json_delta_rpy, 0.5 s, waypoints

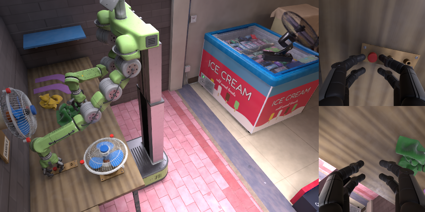R 379 -33 183, 0 0 -100, 65 -76 0, 35, tips 19 -25 146, 18 25 146, -18 25 146, -18 -25 146. L 633 271 33, 1 0 -100, -99 -17 -1, 30, tips 19 23 146, 18 -23 147, -18 -23 146, -18 22 146. Base. Camera 354 1164 1196, -32 -67 -68, -90 43 0

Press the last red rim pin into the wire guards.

{"right": {"position": {"x": -0.4, "y": 0.0, "z": 0.1}, "index": {"index_x": 0.0, "index_y": 0.1, "index_z": -0.2}, "middle": {"middle_x": 0.0, "middle_y": -0.2, "middle_z": 0.1}, "ring": {"ring_x": 0.0, "ring_y": 0.2, "ring_z": 0.0}}, "left": {"position": {"x": -0.7, "y": 0.5, "z": -2.3}, "rotation": {"roll": 0.0, "pitch": -0.1, "yaw": 0.0}, "grip": 0.14, "thumb": {"thumb_x": 0.0, "thumb_y": -8.0, "thumb_z": 0.0}, "index": {"index_x": 0.0, "index_y": 8.0, "index_z": 0.0}, "middle": {"middle_x": 0.0, "middle_y": 7.0, "middle_z": 0.0}, "ring": {"ring_x": 0.0, "ring_y": -8.0, "ring_z": 0.0}}, "base": {"forward": 0.1, "left": -0.2, "turn_left": 0.0}}
